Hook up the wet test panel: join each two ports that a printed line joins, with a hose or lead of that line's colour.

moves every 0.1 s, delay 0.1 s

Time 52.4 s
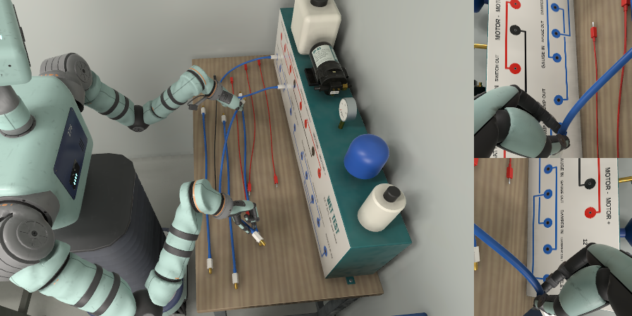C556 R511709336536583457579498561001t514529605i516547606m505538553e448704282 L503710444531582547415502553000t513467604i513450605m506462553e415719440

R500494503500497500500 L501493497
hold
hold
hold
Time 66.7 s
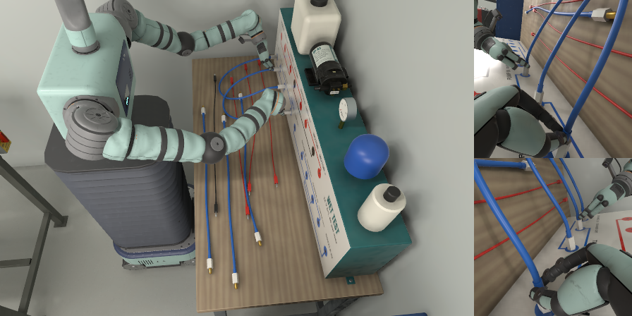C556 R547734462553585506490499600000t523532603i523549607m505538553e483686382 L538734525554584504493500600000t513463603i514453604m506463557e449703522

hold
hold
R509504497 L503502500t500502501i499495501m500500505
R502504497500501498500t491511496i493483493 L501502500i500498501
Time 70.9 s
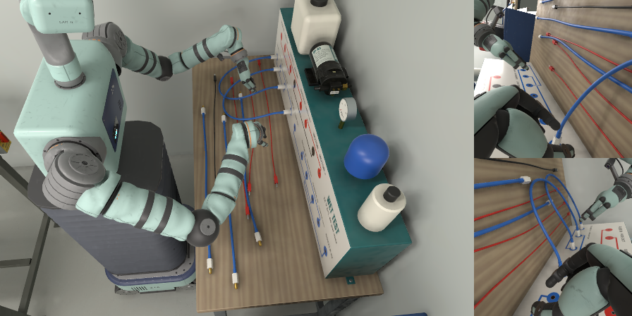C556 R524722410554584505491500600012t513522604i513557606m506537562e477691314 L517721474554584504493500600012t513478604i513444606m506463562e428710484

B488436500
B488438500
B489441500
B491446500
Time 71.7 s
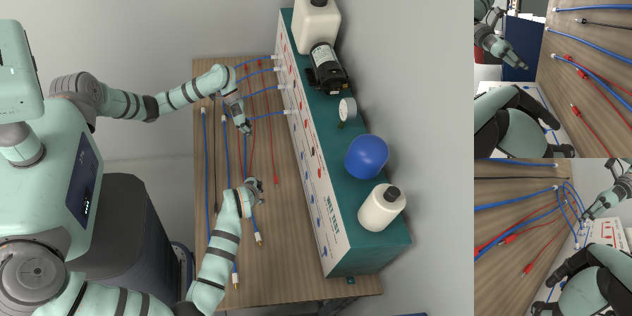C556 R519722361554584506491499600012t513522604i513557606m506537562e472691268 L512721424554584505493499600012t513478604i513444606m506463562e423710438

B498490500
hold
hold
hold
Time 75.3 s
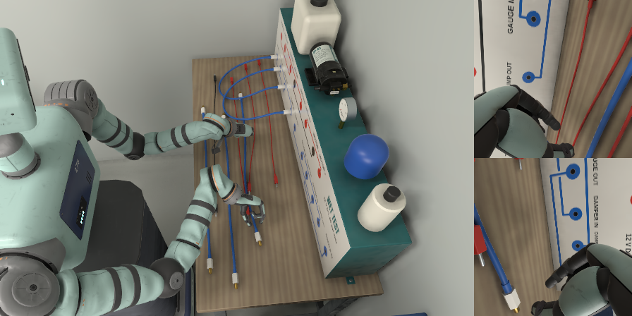C556 R515738350517581444597495522011t513522605i513556606m506537562e457703299 L508738438503582557400505498011t513478604i513444606m506463562e413724413

hold
hold
hold
hold
L500498499
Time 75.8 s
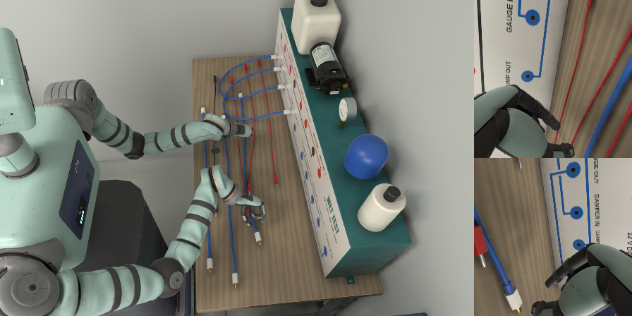C556 R515739350517582445598495521011t513522605i513556606m506537562e457703299 L508738438503582557400505498011t513478604i513444606m506463562e413724413

hold
hold
R499512500e505496499
R500524501e509491500
R500523500e509491501
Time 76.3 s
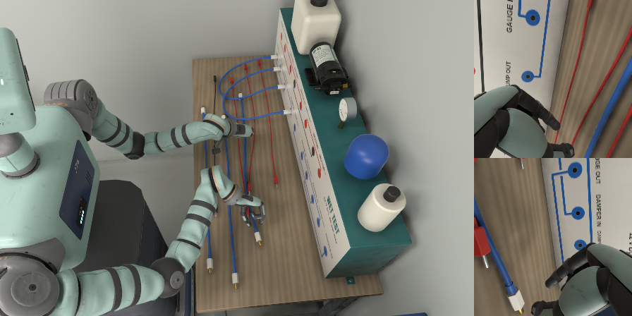C556 R515741350517582445598495521011t513522605i513556606m506537562e458702299 L508738438503582557400505498011t513478604i513444606m506463562e413724413

R500518499e506492502
R499514499e504494503
R499510500e503495503
R499506499
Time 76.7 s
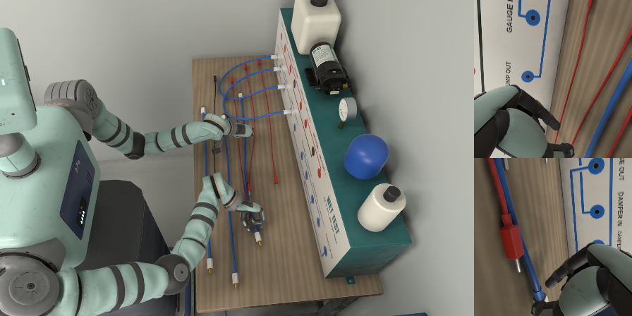C556 R515751350517581444598494521011t513522605i513556606m506537562e461699300 L508738438503582557400505498011t513478604i513444606m506463562e413724413

hold
hold
hold
R497499499
R494499499e501499498
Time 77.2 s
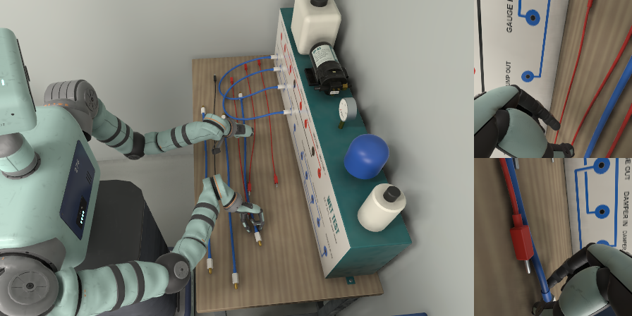C556 R515752350517582445598495521011t512523605i513556606m506537562e461699301 L508738438503582557400505498011t513478604i513444606m506463562e414724413

Rt501499500
R498498499
hold
Rt502499500
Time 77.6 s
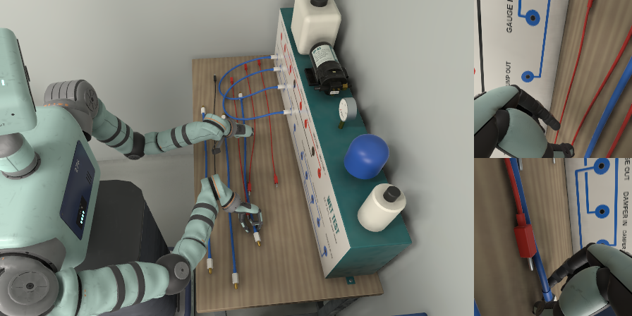C556 R514752350517582445598495521011t512523604i513556606m506537562e461699300 L508738438503582557400505498011t513478604i513444606m506463562e413724413

hold
Rt500505500i500494500
hold
Ri500494500
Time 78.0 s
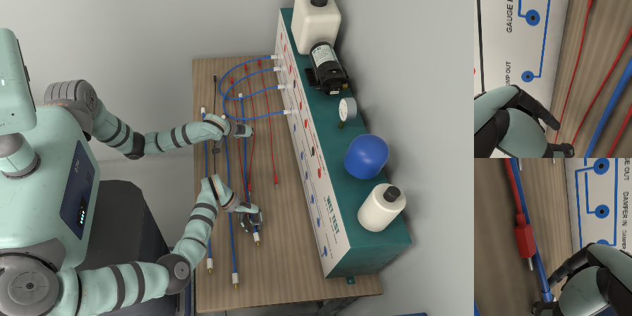C556 R514752350517582445598495521009t513524604i513554606m506537562e461699300 L508738438503582557400505498011t513478604i513444606m506463562e413724413

Rt500505500i501493500
Rt500504500i501493500
Rt500504500i501493499
Ri501494498
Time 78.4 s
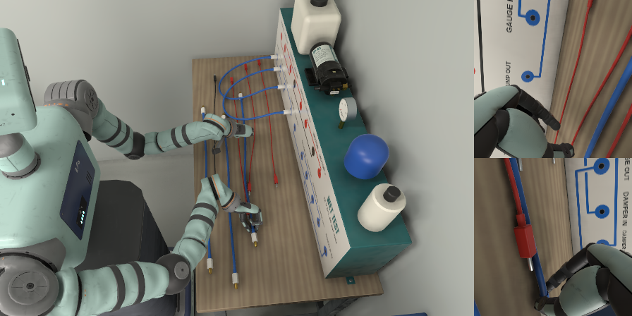C556 R514752350517582445598495521002t512528605i513548607m506537562e461699300 L508738438503582557400505498011t513478604i513444606m506463562e413724413

Rt501509497i502488496m500500499
Rt502514495i503484494m500500497
Rt502515495i503483494
R498495498m500500497
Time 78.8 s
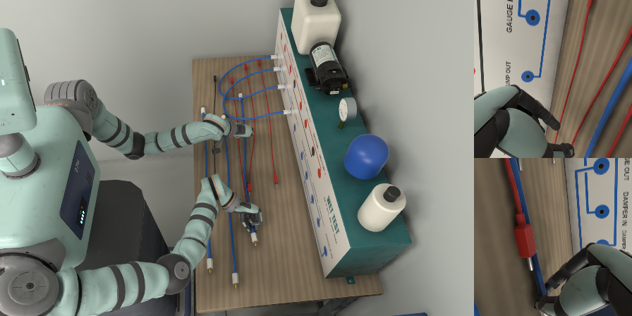C556 R514752350517582445598495521001t513528605i514547606m506537561e461699300 L508738438503582557400505498011t513478604i513444606m506463562e413724413

R496488498m500500497e507495495
R495479496e509493490
R494472491m500500497e506499484
R495471481e504504477
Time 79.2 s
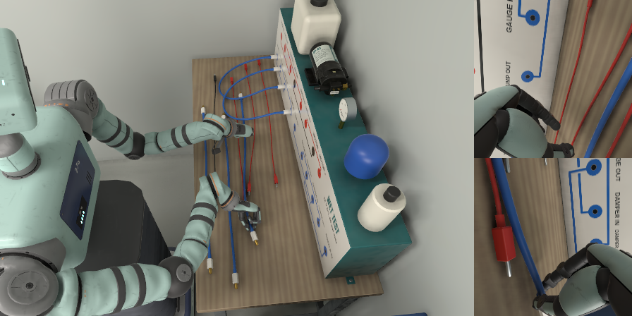C556 R513747350517582445597494522001t515528605i518546606m506537557e464697297 L508738438503582557400505498011t513478604i513444606m506463562e414724413

R498474471e504506469
R501477463m500500498e503505465
R502480459e499507463
R503482457e497506463
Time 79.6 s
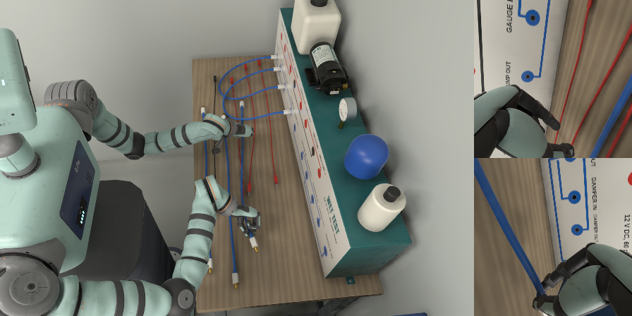C556 R512735336517582445597494522001t515528605i518546606m506537554e465700280 L508738438503582557400505498011t513478604i513444606m506463562e413724413

R504482457499500500500m500501499
R504482457
R504482457
R503482457e498491463
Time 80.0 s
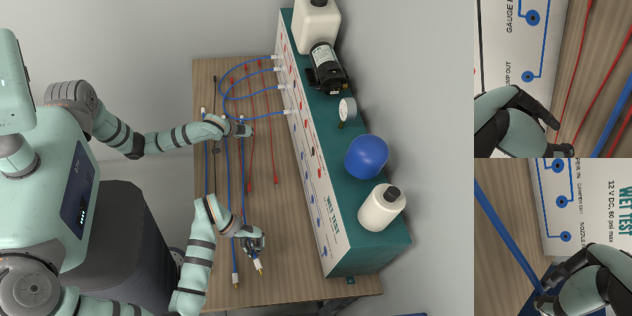C556 R514728317517582445597494522001t515528605i518546606m506538553e463701262 L508738438503582557400505498011t513478604i513444606m506463562e413724413

R504481458e498488463
R503486468e498490473
R500493485
hold
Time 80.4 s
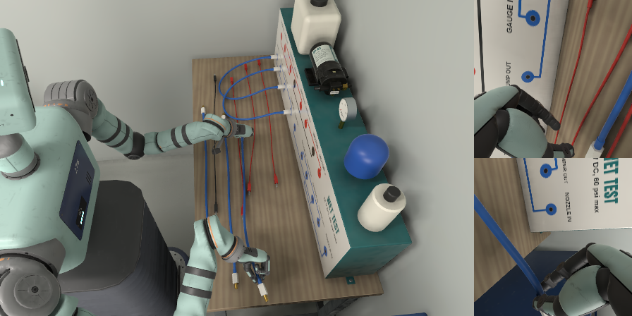C556 R516722302517582445597494522001t515528605i518546606m506538553e463697251 L508738438503582557400505498011t513478604i513444606m506463562e413724413

hold
hold
hold
L499500500i500502500
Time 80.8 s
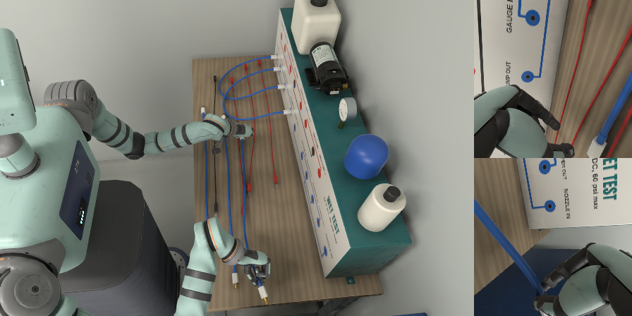C556 R516721302517582445597495522001t515528605i518546606m506538553e462697251 L508738438503582557400505498011t513478604i513444606m506463562e413724413

L498511501t500498500i500503500
L497523502t501494499i501507498m500500499
L497524502500500499500t500498500i500503500m499500500
L498519501i500499500
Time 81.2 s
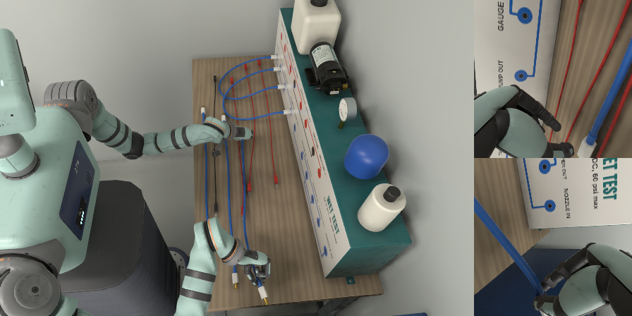C556 R516721301517582445597495522001t515528605i518546606m506538553e462697251 L507745438503582558400505498006t513475604i513448605m506463562e411724414

L498515501m500500501
L499511500
L499505499
hold
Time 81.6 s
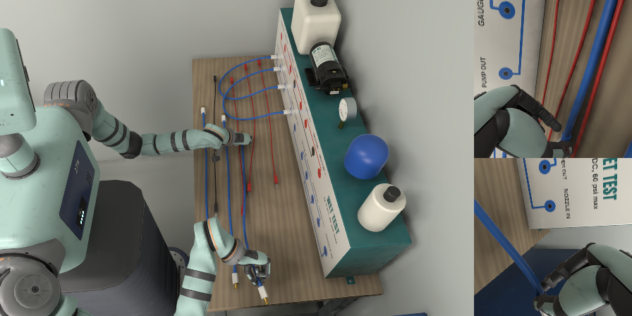C556 R516721301517582445597495522001t515528605i518546606m506538553e462697251 L507752439503582557400506498008t512475604i513446605m505463563e409724414

hold
Lt501497500i500502500
Lt501495500i500505500
hold
Lt501495500i501505500
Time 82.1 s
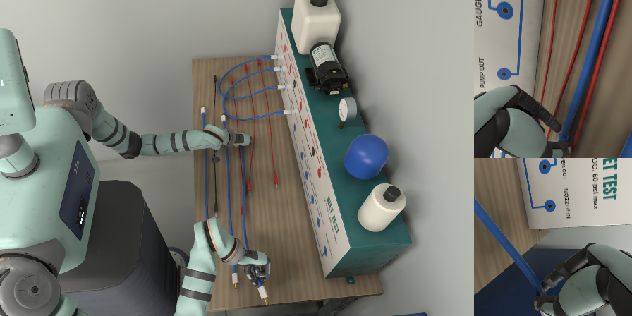C556 R516721301517582445597495522001t515528605i518546606m506538553e462697251 L507752439503582557400506498004t512473605i513449605m505463563e409724414

Lt501495500i501505500
Lt501498500i500503500
Lt502493498i501506498m500500499
Lt502488496i502511496m500500497
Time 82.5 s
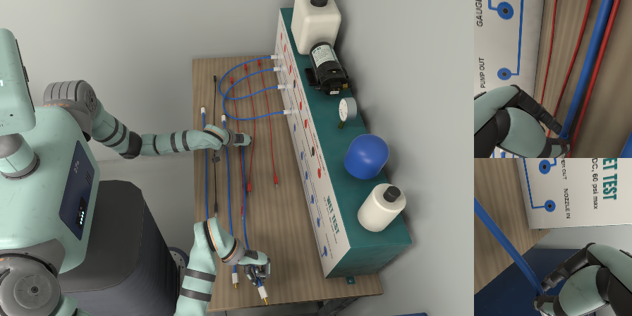C556 R516721301517582445597495522001t515528605i518546606m506538553e462697251 L507752439503582557400506498001t512471605i513452606m505463563e409724414

Lt502484495i502514495
L498493499t502485495i502514495m500500497
L497485498m500500497
L493474497
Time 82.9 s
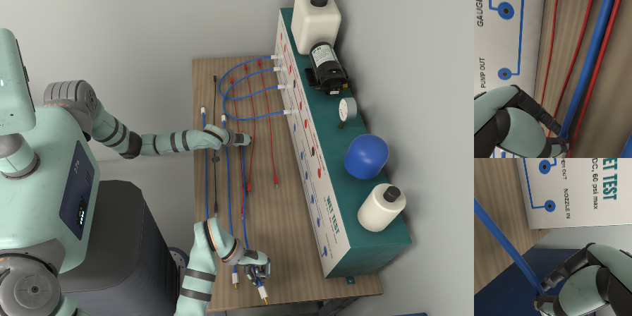C556 R516721302517582445597495522001t515528605i518546606m506538553e462697251 L507750438503582557400506498000t512470605i513453606m505463559e409724414

L490469495m500500497
L493479496
hold
Lm500500498
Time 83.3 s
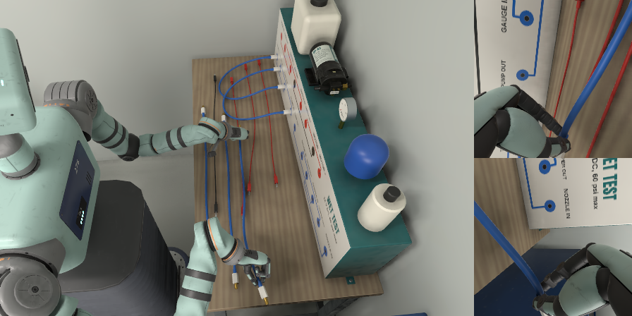C556 R515721301517582445597495522001t515528605i518546606m506538553e462697251 L504741437504582557400506498000t512470605i513453606m505463556e409725412

hold
L499498500
Lm500500498
R497498500500498500500 L496486497500502500500
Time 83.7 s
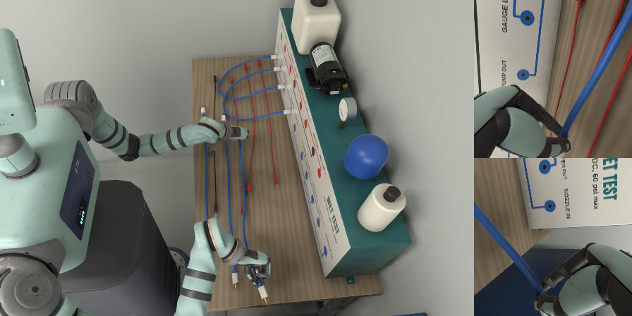C556 R516721302517582445597495522001t515528605i518546606m506538553e462697251 L504741437503582557400506498000t512470605i513453606m506463554e409725412

R493498500500495500500 L492465494500505500500
R487494502500491501500 L488452490500510501500e504498504
R481487505500487501500 L486450485500515501500
R483484508500484501500 L490457482500517501500
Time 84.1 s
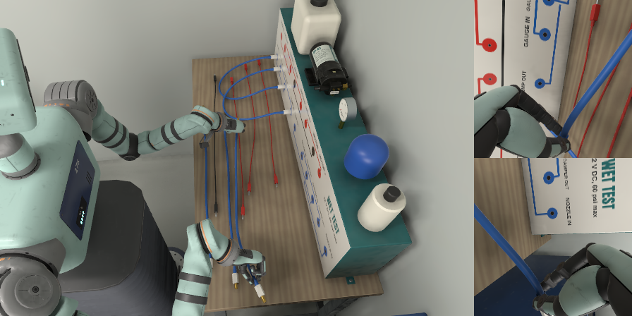C556 R512720302522582447595495532001t515528605i518546606m506538553e462696248 L501726434510582556401505510000t512470605i513453606m506463553e409725413

R491484512500483501500 L497468480500518501500
R501484515500483501500 L505477478500518501500
R507485517500483502500 L511482475500518501500
R510488517500483502500 L514487474500519502500
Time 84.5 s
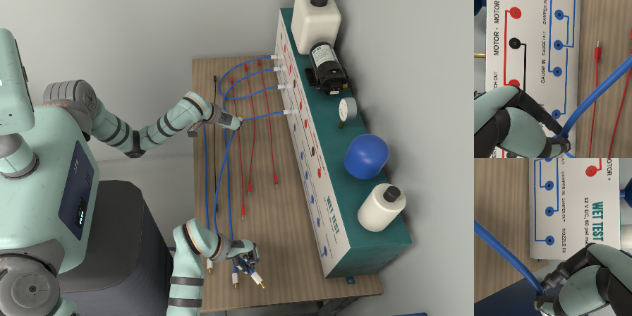C556 R511712310535582455581497558001t514528605i518546606m506538553e465688243 L502712422525582551408504540000t512470605i513453606m506463553e416723415

R510492515501482501500 L515491474500519501500
R510498512501482501500 L518496474500518501500
R510504510500483501500 L521502473500519501500
R511509508500483501500 L523506472499519501500
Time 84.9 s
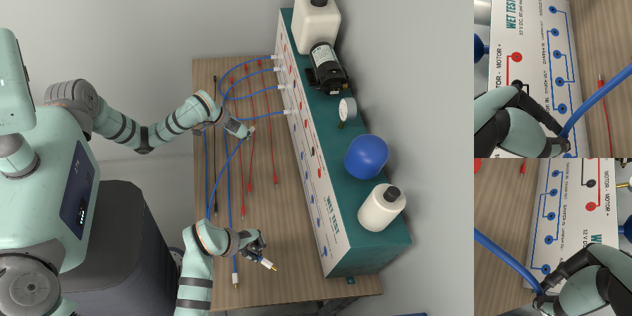C556 R515712315543583464565499576001t514528605i518546606m506538553e467683242 L510711412536582544421501561000t512470605i513453606m506463553e421720416

R512512507501482501500e500491492 L524509473499518501500
R512513507501482501500 L525510473499519500500
R512514506500482501500 L525511473499519500500
R512513506500483501500 L525511475500518501500
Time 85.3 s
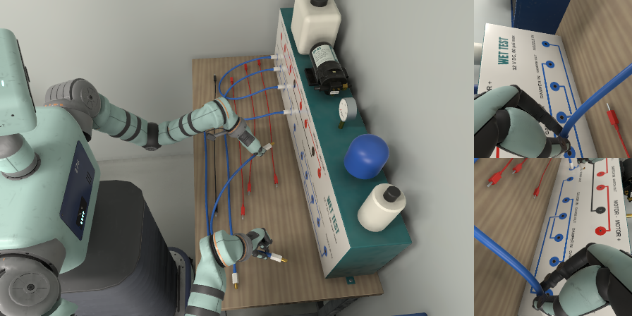C556 R521718319550583477542500591001t514528605i518546606m506538553e467680239 L521715399546583531442501582000t512470605i513453606m506463553e429717417

R513513505501483501500 L525512476500519501500e522489494
R516513505501484501500 L521514481499517500500
R521515504500487501500 L517516489499513500500
R524517504500489501500 L514518495500511500500
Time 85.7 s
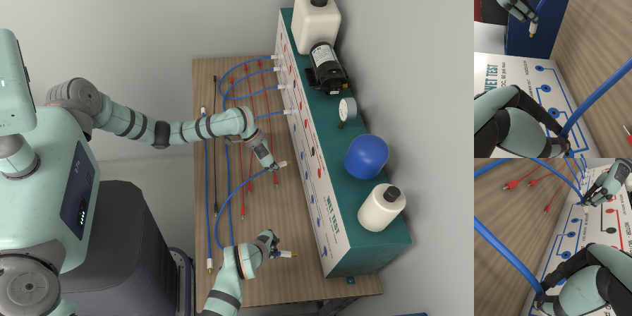C556 R530726322553585491517500599001t515528605i518546606m506538553e470676240 L533723389551584517467500594000t512470605i513453606m506463553e439712416

R525516503500490500500 L512520498500511500500
R526515503500490500500 L511521499499511500500
R527515502500490500500 L511521499500510500500
R520511501500492500500 L509515499500508500500
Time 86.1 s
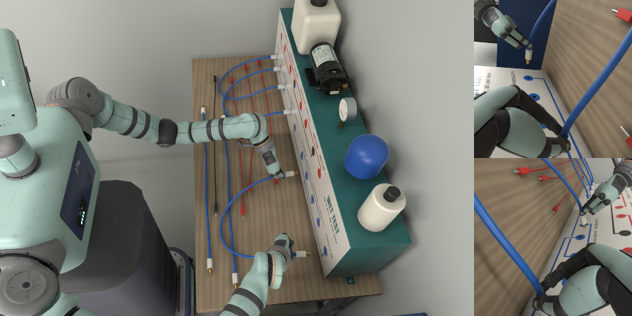C556 R543734324553585499502500600001t515528605i518546606m506538553e475674249 L539733388553584509483500599000t512470605i513453606m506463553e443709415

R508504500
R500499500 L499499500
R497498500500500499500
hold
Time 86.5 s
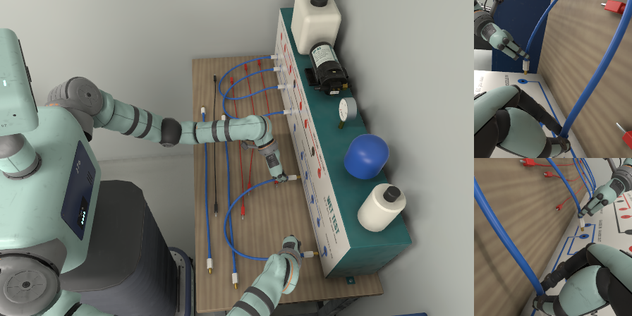C556 R545735324553585501498500600001t515528605i518546606m506538553e475675251 L540735388553584507487501599000t512470605i513453606m506463553e445708414

hold
hold
hold
R498498501 L499499500
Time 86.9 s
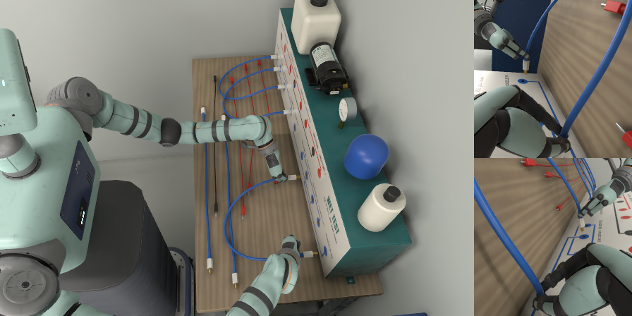C556 R545735324553585501498500600001t515528605i518546606m506538553e475675251 L540735388553584507487501599000t512470605i513453606m506463553e445708414

hold
hold
hold
R504497501500501500500 L504497502500501500500
R509495503500502500500 L508497503
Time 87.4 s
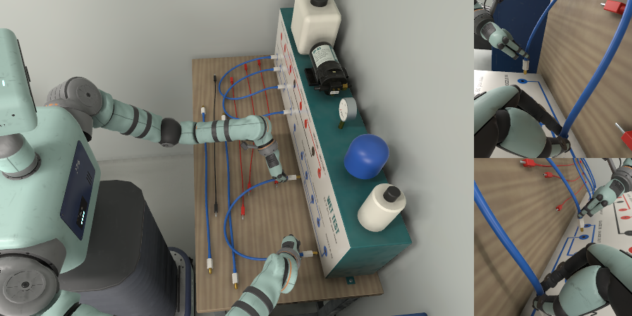C556 R545735324553585501499500600001t515528605i518546606m506538553e476675252 L540735388553584507487501599000t512470605i513453606m506463553e446707414

R510495504500502500500 L509497503500501500500
R510496502500502500500 L508498502
R507497501 L507497501
R505497501 L505497501
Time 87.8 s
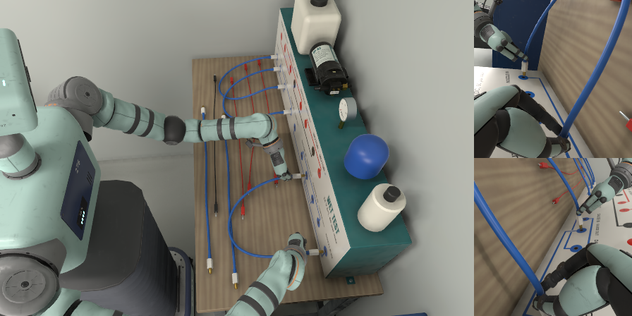C556 R551734325552585499501500600001t515528605i518546606m506538553e477675256 L545735389553585506488501599000t512470605i513453606m506463553e450704414

L502497500
R499498500
hold
L499499500
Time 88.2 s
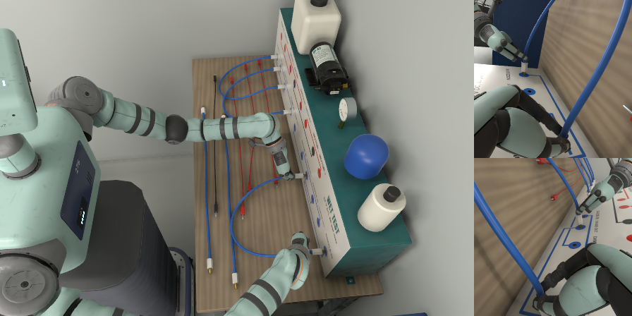C556 R552734326553585499501500600001t515528605i518546606m506538553e477675257 L546735390553584506488501599000t512470605i513453606m506463553e450703413

R499499500500500499500t500517494i498483493 L500499500t503484494i503515494m500499500
R501500500500500496500t500519493i498482492 L502499500500500499500t502482493i503517493
R504501500500500493500i499481492 L504499500500500498500
R508501499500500494500t501520493 L507500501t501482493
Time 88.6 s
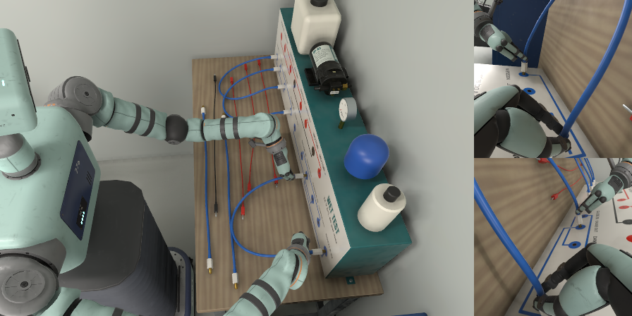C556 R552734326556583499501500600001t514528605i516545606m506538553e477676257 L547735390554584506488501599000t513470605i516453606m506462553e451702413

R512501499 L510501501
R515502500 L512501501
R517500500 L513501502
R519500499 L516501503
